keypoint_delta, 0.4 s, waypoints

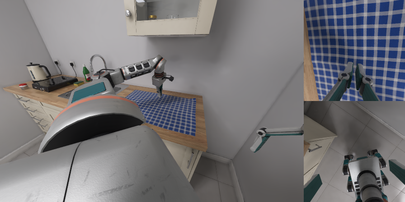R 316 260 100, 0 100 0, 41 0 -91, 144. L 64 372 725, 8 96 28, -55 27 -79, 8. Camera 1392, 0 51 86, 100 0 0

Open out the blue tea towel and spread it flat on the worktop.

R500500500498500504502500496 L646503554500500501527501484
